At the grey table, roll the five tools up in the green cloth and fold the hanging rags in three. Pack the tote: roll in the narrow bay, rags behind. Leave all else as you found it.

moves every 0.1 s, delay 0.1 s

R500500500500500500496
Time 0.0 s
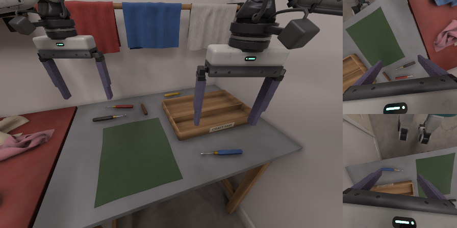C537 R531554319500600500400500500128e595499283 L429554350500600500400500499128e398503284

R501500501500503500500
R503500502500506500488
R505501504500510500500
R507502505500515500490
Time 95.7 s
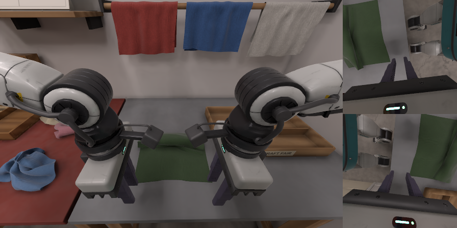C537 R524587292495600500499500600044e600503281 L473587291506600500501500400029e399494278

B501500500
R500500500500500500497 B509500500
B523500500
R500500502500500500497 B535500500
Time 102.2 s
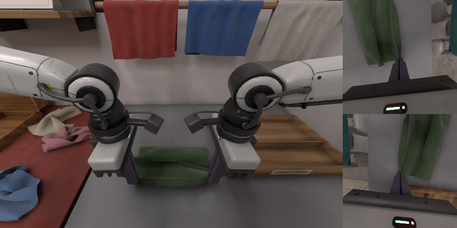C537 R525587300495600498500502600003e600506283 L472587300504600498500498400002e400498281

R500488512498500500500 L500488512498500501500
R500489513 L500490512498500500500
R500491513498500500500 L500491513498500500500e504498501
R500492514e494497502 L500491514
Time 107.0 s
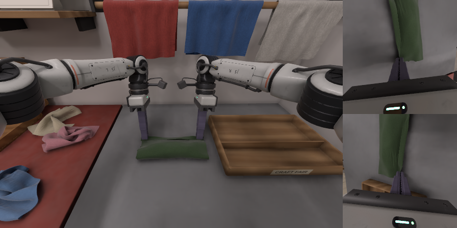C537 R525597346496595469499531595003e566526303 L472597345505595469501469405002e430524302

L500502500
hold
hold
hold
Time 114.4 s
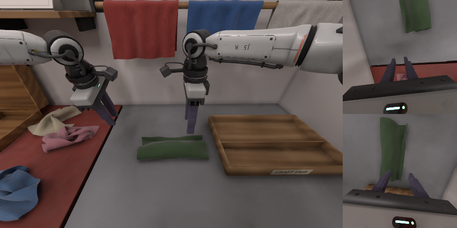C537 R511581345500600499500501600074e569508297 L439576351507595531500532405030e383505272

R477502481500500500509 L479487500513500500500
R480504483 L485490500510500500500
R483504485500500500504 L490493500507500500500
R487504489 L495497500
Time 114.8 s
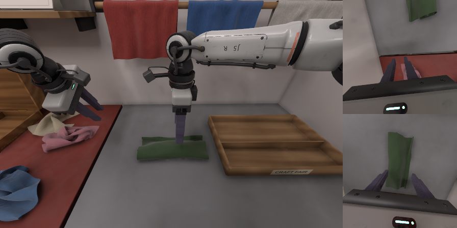C537 R503581337500600500500500600084e566507298 L431571351507588547501547412030e376507263

R490504492 L498499500501500500500
R495503496 L500500500
hold
R500500500
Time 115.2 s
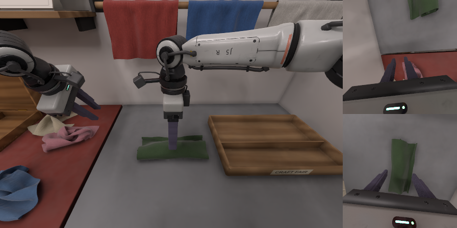C537 R498583334500600500500500600088e564507298 L430571351507586550500550414030e375508261

hold
R500501500500500500497
R500508499500500500496
R500515498
R500518499
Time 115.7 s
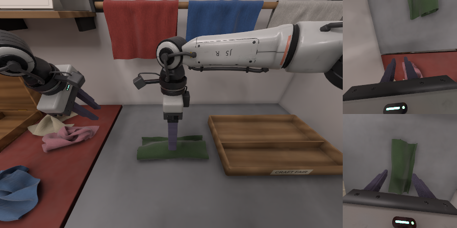C537 R498584333500600500500500600088e564508298 L430571351507586550500550413030e375508262

R500518499500500500497
R500519499
R500519499500500500497e499505502
R499518499
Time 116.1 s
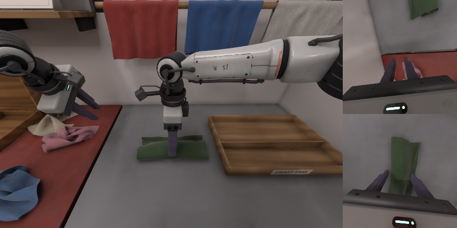C537 R498594333500600499500501600078e564512299 L430571351507586550500550413030e375508262

R499516499
R500510500
hold
R500500500
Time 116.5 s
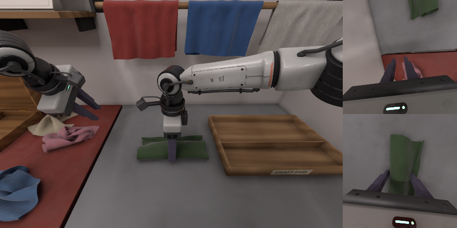C537 R498599333500600499500501600078e563514300 L430571351507586550500550413030e375508262

R500500500500500500497
hold
hold
R500500500500500500497
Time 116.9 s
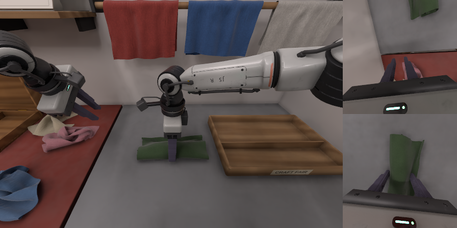C537 R498599333500600499500501600075e563514300 L430571351507586550500550413030e375508262

hold
hold
R500500500500500500497
hold
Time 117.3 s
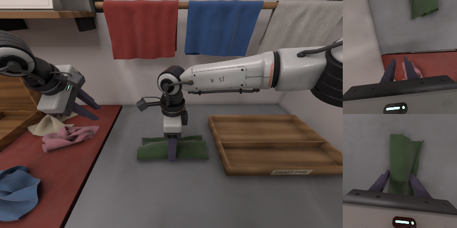C537 R498599333500600499500501600069e563514300 L430571351507586550500550413030e375508262

R500500501500500500497
hold
R500500500500500500497
R500500501
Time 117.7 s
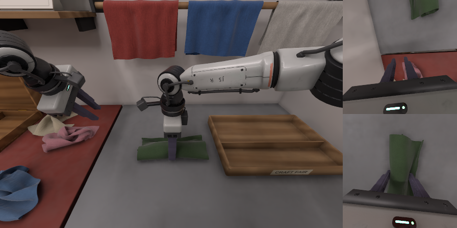C537 R498599333500600499500501600063e563514300 L430571351507586550500550413030e375508262

R500500502
hold
R500500501500500500497
R500500501500500500496
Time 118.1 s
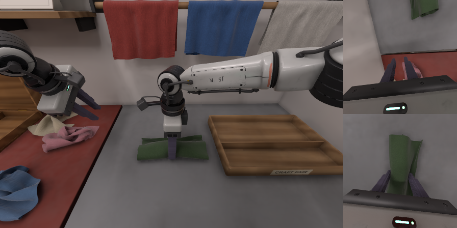C537 R498599333500600499500501600061e563514300 L430571351507586550500550413030e375508262

R500500502
hold
R500500500501500500497
R500500501501500500496
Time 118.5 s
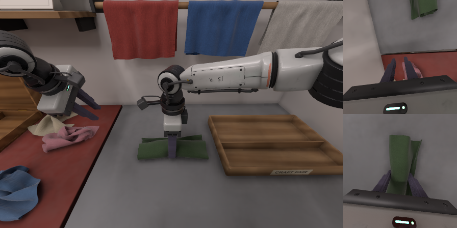C537 R498599334500600500500500600058e563514300 L430571351507586550500550413030e375508262

R500500502500500500500
hold
hold
R500500501
R500500502
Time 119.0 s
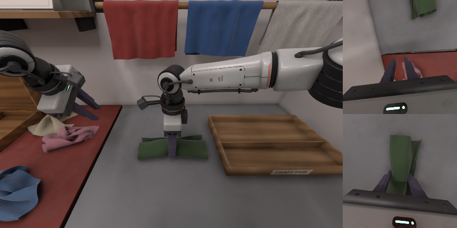C537 R498599334500600500500500600058e563515300 L430571351507586550500550413030e375508262

hold
hold
R500500501
R500500502
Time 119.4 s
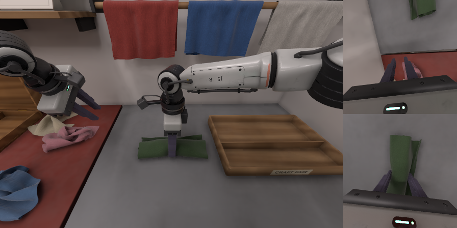C537 R498599335500600500500500600058e563515300 L430571351507586550500550413030e375508262

hold
hold
R500500501
R500500502
hold
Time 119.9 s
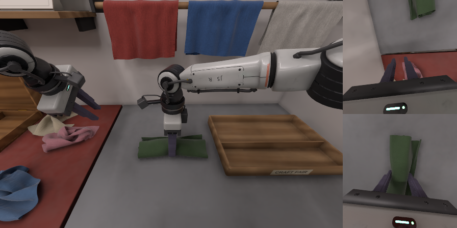C537 R498599336500600500500500600058e562515300 L430571351507586550500550413030e375508262

hold
R500500501
R500500502
hold
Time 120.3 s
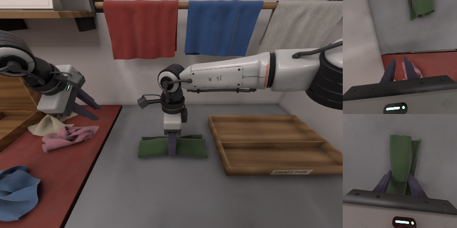C537 R498599336500600500500500600058e562515301 L430571351507586550500550413030e375508262

hold
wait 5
R500498501
R500496500
R500493500
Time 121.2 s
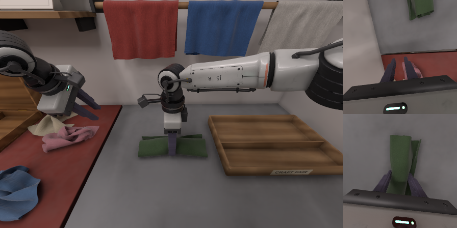C537 R498599336500600500500500600058e562515300 L430571351507586550500550413030e375508262

R500491499
R500490499500499500500
R500490499
R501490498
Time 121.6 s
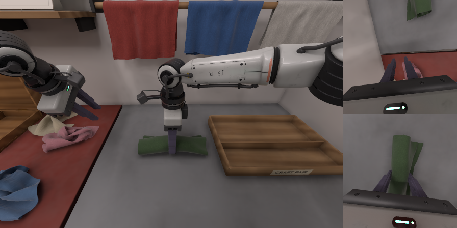C537 R498595336500600500499500600058e563513300 L430571351507586550500550413030e375508262

R501491497
R501491497
R501492497
R501492496
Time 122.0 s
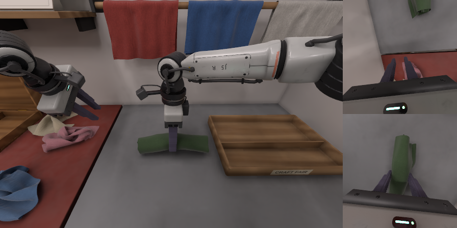C537 R499591335500600500499500600058e563511299 L430571351507586550500550413030e375508262

R502492495
R502492494
R501493494
R501494495
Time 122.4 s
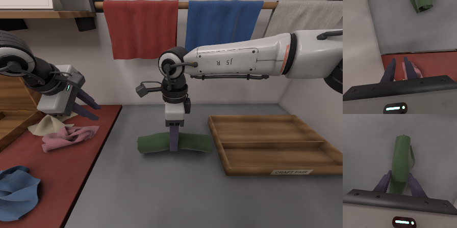C537 R499588332500600500499500600058e565509298 L430571351507586550500550413030e375508262

R501495495
R501496496
R501497497
hold
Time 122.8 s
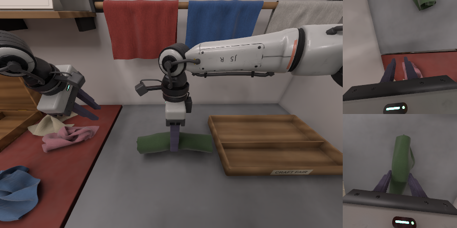C537 R500586331500600500499500600058e566508298 L430571351507586550500550413030e375508262

hold
R500499500
hold
R500499499
R500499493
R501499486
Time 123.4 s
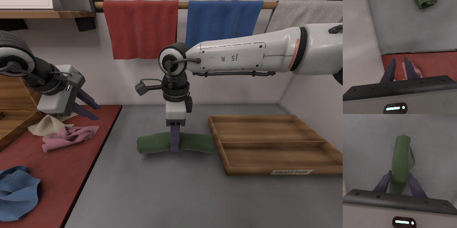C537 R500586329500600500499500600058e567507297 L430571351507586550500550413030e375508261

R502498479499500500500
R502497473498501500500e508490494
R503497471498501500500
R505497471498500500500
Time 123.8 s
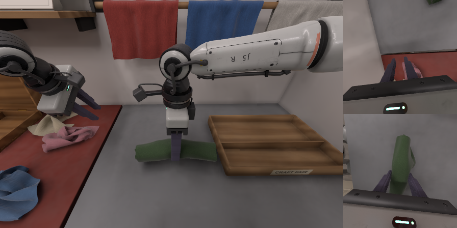C537 R501585318500600498500502600058e571504295 L430571351507586550500550413030e375508262

R506497471497500500500
R508498471497500500500
R510498472496500500500
R513499474496500500500
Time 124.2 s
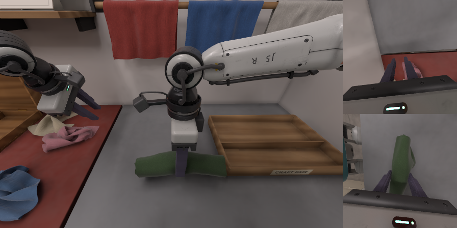C537 R504584307500600495500505600058e575502293 L430571351507586550500550413030e375508262

R516499476496500499500
R518499477496500499500
R520499478496500500500e520498491
R521499479496500500500
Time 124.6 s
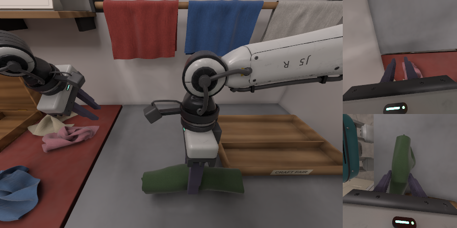C537 R511584297500599489500511599058e582502291 L430571351507586550500550413030e375508262

R523499481496500500500
R524500483496500500500
R525500485
R526500486498500499500
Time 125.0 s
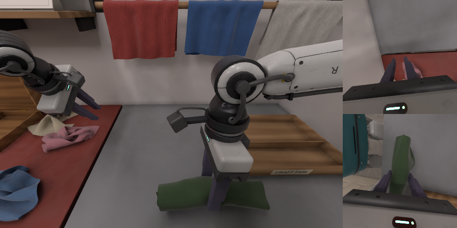C537 R521584288499599484500516599057e593502286 L430571351507586550500550413030e374508262

R527501488497500499500
R527502489e524505484
R528502490498500500500e525505481
R528502491
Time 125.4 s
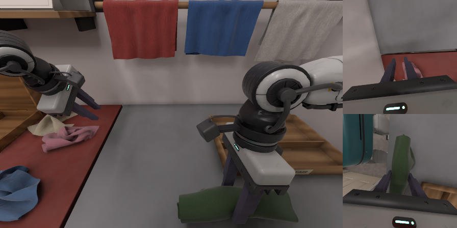C537 R533584283500598482500518598058e604505279 L430571351507586550500550413030e374508261

R528503493498499499500
R529504495
R529505497
R528506499
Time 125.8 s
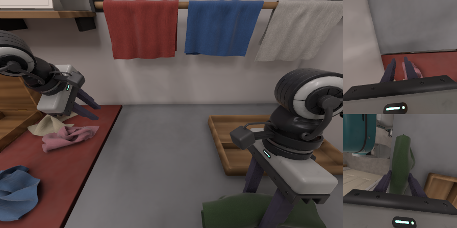C537 R546586280500598479499521598058e615510271 L430571351507586550500550413030e375508261

R525507500
R521508500
R516507500
R512506500
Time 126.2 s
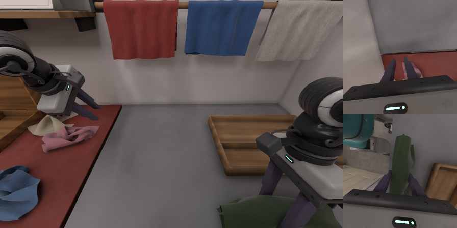C537 R556589280500598479499521598058e623516263 L430571351507586550500550413030e374508262

R506505502
R502504504501500500500
R500504507e499497501
R500504508502500500500
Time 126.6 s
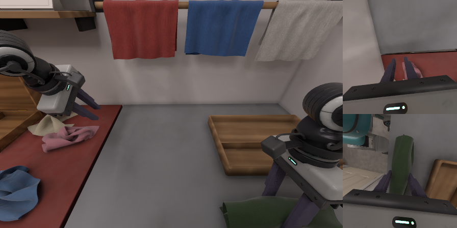C537 R558592281500598480499520598058e625518260 L430571351507586550500550413030e375508262

R501505508
R501505508502500500500
R500505509503500500500
R500505509503500500500
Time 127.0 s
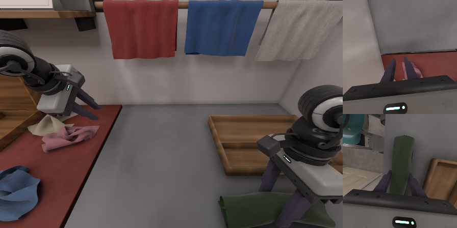C537 R559594285500599483499517599058e624518261 L430571351507586550500550413030e375508262

R500505509503501500500
R500504509504501500500
R500504509504500500500
R500504508504500500500
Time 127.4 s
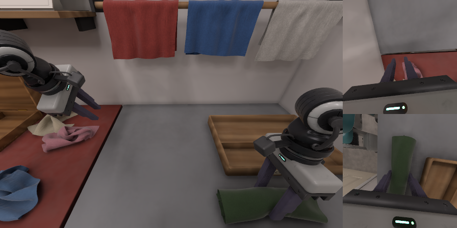C537 R559596289500599488500512599058e624519262 L430571351507586550500550413030e375508262

R500504508504500500500
R500503507504500500500
R500502505503500500500
R500502504502500500500
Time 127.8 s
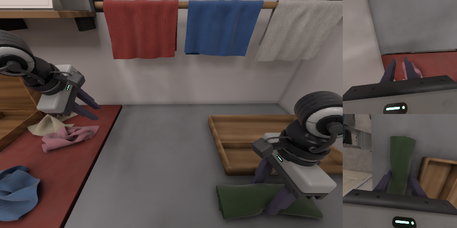C537 R559598292500600494500506600058e624519262 L430571351507586550500550413030e375508262

hold
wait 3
R500501500500500500509
hold
hold
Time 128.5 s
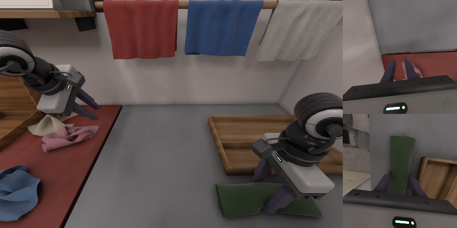C537 R559599293500600495500505600058e624520262 L430571351507586550500550413030e375508262

R500500500500499500500
R500500500500499500519
hold
hold
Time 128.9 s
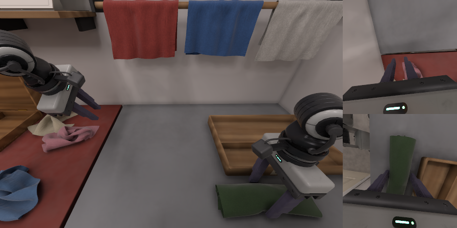C537 R559599293500600495499505600078e624520262 L430571351507586550500550413030e375508262

hold
R500499500
R500492501
R500483501
R500474501501500500500
R499468503502500500497e499488495
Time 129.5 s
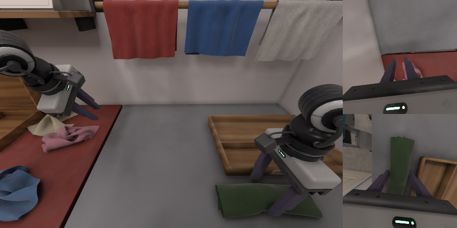C537 R559593293500600495499505600078e624519261 L430571351507586550500550413030e375508262

R497468509505500500500e496485497
R493471515507500500500e495485500
R490474520509500500500
R489477524511500500497
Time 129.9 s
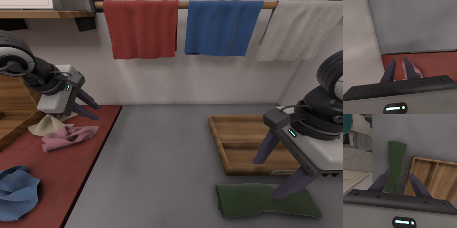C537 R557580298500600504499496600075e623513260 L430571351507586550500550413030e375508262

R488480526512500500500
R489482528511500500497
R490483530511500500500
R490485530511500500497
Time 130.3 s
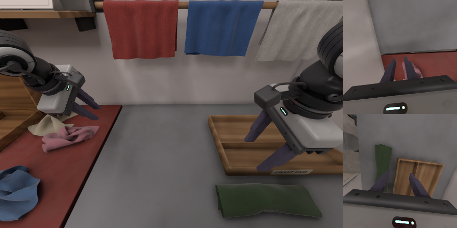C537 R552571310500598521499479598069e620508263 L430571351507586550500550413030e375508262

R491488528510500501500e492491505
R492491525509500501497
R494494519507500500500
R496497514505500500497
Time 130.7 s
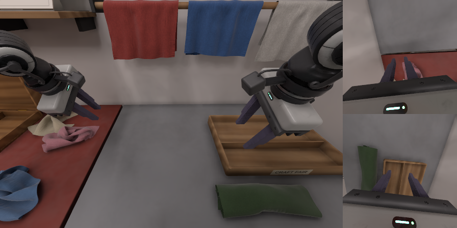C537 R548566322500594534499466594063e616505266 L430571351507586550500550413030e375508262

R498498508
R500500502501500500497
hold
R500500500500500500497
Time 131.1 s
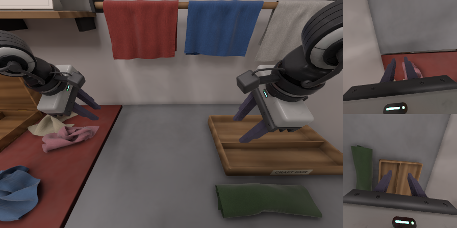C537 R547566325500593538499462593057e615504267 L430571351507586550500550413030e375508262

hold
R500500500500500500497
hold
R500500500500500500497
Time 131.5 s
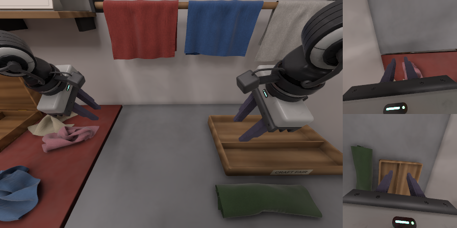C537 R547566325500593538499462593051e615504267 L430571351507586550500550413030e375508262

hold
R500500500500500500497
hold
R500500500500500500497
